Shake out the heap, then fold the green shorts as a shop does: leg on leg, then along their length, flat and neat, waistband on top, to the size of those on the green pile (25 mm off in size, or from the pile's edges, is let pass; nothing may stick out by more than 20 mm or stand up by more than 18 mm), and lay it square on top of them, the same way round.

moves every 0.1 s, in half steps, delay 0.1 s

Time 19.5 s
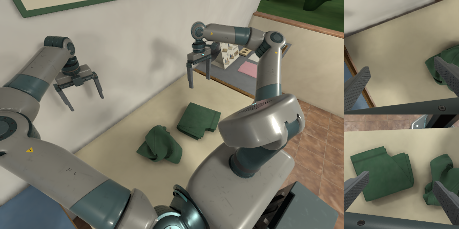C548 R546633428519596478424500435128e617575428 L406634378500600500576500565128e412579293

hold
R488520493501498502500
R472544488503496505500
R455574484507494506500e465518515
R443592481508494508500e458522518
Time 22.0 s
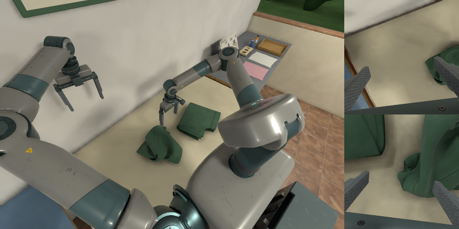C548 R504701415500600500436500423128e579599437 L406634377500600500576500565128e412579293

R511542480500496500460
R516572473500494500460
R514588473502494501460
R508602477
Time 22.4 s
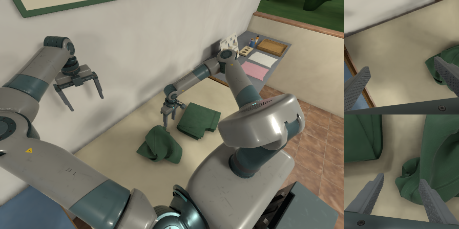C548 R506710412500600500438500421055e578603437 L406634377500600500576500565128e412579293

R502602484e467564499
R500588492
R499566496
R501538498
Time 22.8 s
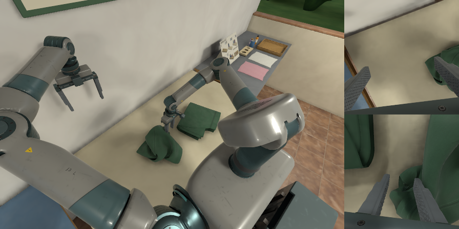C548 R506727410500600500439500421048e573613437 L406634378500600500576500565128e412579293

R501516498
hold
hold
hold
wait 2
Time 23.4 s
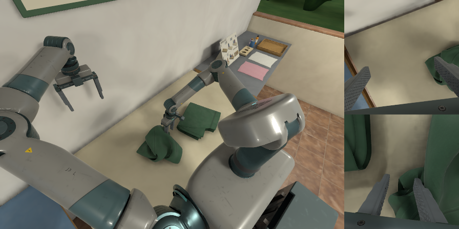C548 R506731410500600500439500421048e572617437 L406634377500600500576500565128e412579293

R502498501
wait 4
R501500498
R501502498
R501506498
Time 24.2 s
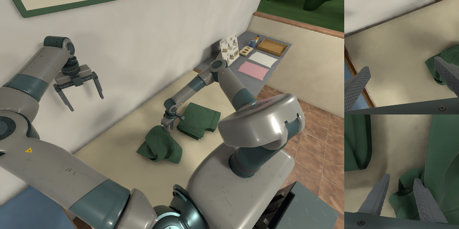C548 R506731410500600500439500421048e572617437 L406634377500600500576500565128e412579293

R502508499
R502510499
R502510499
R501510498
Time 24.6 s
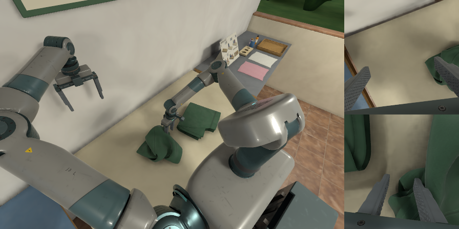C548 R506733410500600500439500421048e572618437 L406634377500600500576500565128e412579293

R501510498
R501510496
R503510497
R503510497
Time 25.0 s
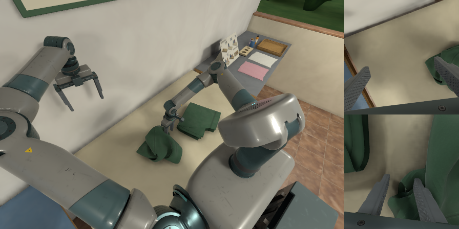C548 R506735410500600500439500421048e572620437 L406634377500600500576500565128e412579293

R502512499
R502512499
R502512499
R501498498500500500500
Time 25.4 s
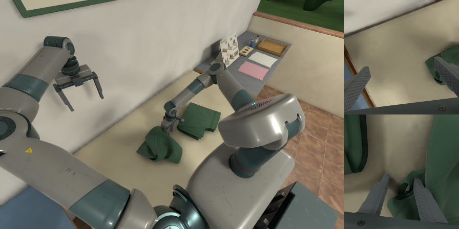C548 R506736409500600500439500421048e571621437 L406634377500600500576500565128e412579293

R502498501
hold
hold
hold
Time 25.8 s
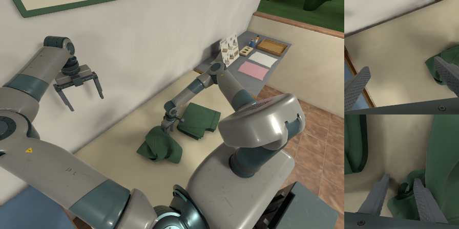C548 R506736410499600499439499421048e572621437 L406634377500600500576500565128e412579293

hold
R502500499502500499494
hold
R502500501501500498494
hold
R502500501500500500494
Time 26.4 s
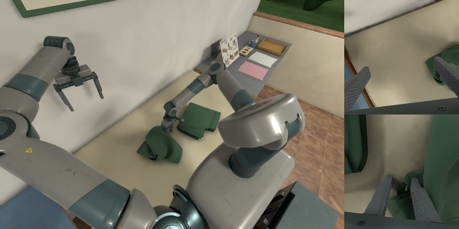C548 R506736409500600500439500420036e571621437 L406634377500600500576500565128e412579293

hold
R504502499502500501493
hold
R504502501501500498494
